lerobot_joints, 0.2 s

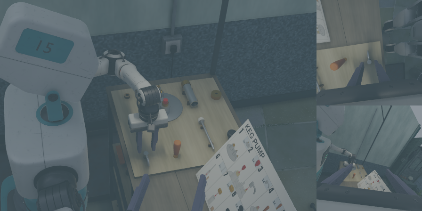R joints 14 66 54 109 -44 89 -35, 318 -332 1323, 48 86 -13, 85 -43 31, 128. L joints 70 33 -69 118 -101 106 -9, 373 113 917, 0 0 -100, -100 -1 0, 40. Torso joints 358. Base. Camera 72 -948 2212, 21 68 -70, 97 -25 6
{"right_j1.pos": 14.4, "right_j2.pos": 65.8, "right_j3.pos": 54.0, "right_j4.pos": 108.9, "right_j5.pos": -44.0, "right_j6.pos": 88.8, "right_j7.pos": -35.4, "right_grip.pos": 100, "left_j1.pos": 69.8, "left_j2.pos": 32.9, "left_j3.pos": -69.0, "left_j4.pos": 117.9, "left_j5.pos": -100.7, "left_j6.pos": 106.3, "left_j7.pos": -8.9, "left_grip.pos": 32, "t1.pos": 357.6, "forward.pos": 0.0, "left.pos": 0.0, "turn_left.pos": 0.0}

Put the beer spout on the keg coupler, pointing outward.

{"right_j1.pos": 14.4, "right_j2.pos": 65.7, "right_j3.pos": 54.1, "right_j4.pos": 109.0, "right_j5.pos": -44.0, "right_j6.pos": 88.8, "right_j7.pos": -35.4, "right_grip.pos": 100, "left_j1.pos": 70.1, "left_j2.pos": 34.4, "left_j3.pos": -73.5, "left_j4.pos": 118.2, "left_j5.pos": -102.5, "left_j6.pos": 101.6, "left_j7.pos": -9.7, "left_grip.pos": 32, "t1.pos": 358.2, "forward.pos": 0.0, "left.pos": 0.0, "turn_left.pos": 0.0}
